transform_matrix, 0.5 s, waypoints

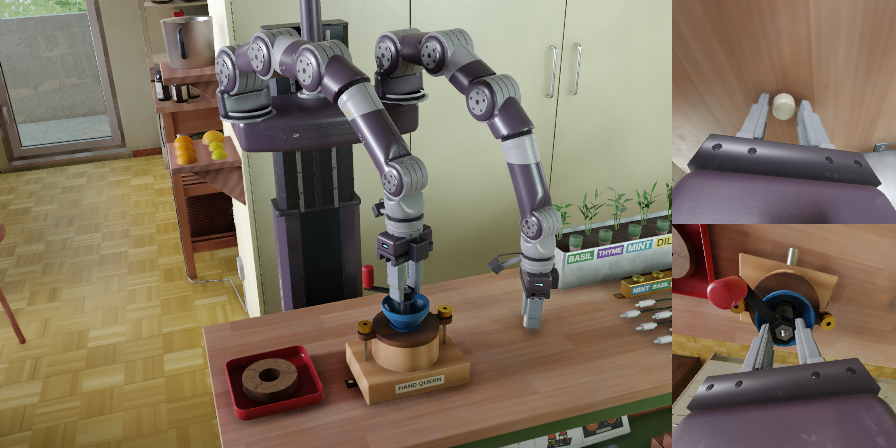R 557 15 190, 0 0 -100, -39 92 0, 32. L 485 330 22, -1 -1 -100, -93 36 1, 42. Base. Camera 1555 -349 807, -89 21 -41, 25 97 -5
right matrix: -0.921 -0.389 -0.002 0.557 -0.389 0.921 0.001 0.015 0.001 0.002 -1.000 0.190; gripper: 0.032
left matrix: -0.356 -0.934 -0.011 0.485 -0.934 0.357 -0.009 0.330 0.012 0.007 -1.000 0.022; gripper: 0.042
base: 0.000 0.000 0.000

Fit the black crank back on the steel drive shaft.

right matrix: -0.921 -0.389 -0.001 0.557 -0.389 0.921 0.000 0.016 0.001 0.000 -1.000 0.188; gripper: 0.049
left matrix: -0.356 -0.934 -0.009 0.485 -0.934 0.356 -0.009 0.330 0.011 0.006 -1.000 0.019; gripper: 0.021
